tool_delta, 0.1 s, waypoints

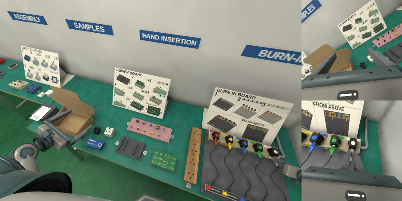R 699 778 242, 21 75 62, 95 0 -33, 15. L -376 600 393, 32 42 85, 80 37 -48, 128. Base. Camera 839, 0 75 66, 100 0 0

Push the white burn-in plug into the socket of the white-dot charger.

R510500508502500499485 L500500499500500500500 B500500500
